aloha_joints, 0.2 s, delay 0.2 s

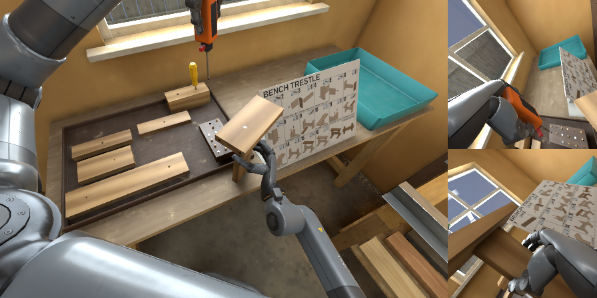R joints -6 19 -34 101 -144 -6 -113, 488 65 1005, 38 93 2, 93 -38 1, 63, tips 17 8 124, 27 87 125, 6 88 125, -16 88 121. L joints 60 66 -25 116 70 -93 42, 583 202 1305, 3 0 -100, -98 18 -3, 35, tips 19 -19 123, 26 -71 125, 6 -70 125, -14 -63 121. Torso joints 753. Base. Camera 120 21 1499, 57 17 -80, 29 -96 0
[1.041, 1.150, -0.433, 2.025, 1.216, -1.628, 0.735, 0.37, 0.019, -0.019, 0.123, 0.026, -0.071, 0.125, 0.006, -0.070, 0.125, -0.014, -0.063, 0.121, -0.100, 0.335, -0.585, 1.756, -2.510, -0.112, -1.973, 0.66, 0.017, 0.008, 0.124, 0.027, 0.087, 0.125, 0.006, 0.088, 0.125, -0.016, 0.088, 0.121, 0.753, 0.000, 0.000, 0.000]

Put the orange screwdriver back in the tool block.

[0.988, 1.153, -0.498, 1.817, 1.064, -1.527, 0.718, 0.21, 0.026, -0.062, 0.106, 0.024, -0.043, 0.115, 0.006, -0.054, 0.119, -0.014, -0.063, 0.121, -0.101, 0.338, -0.585, 1.750, -2.507, -0.105, -1.971, 0.50, 0.022, 0.056, 0.111, 0.028, 0.059, 0.122, 0.005, 0.070, 0.122, -0.021, 0.081, 0.121, 0.753, 0.000, 0.000, 0.000]
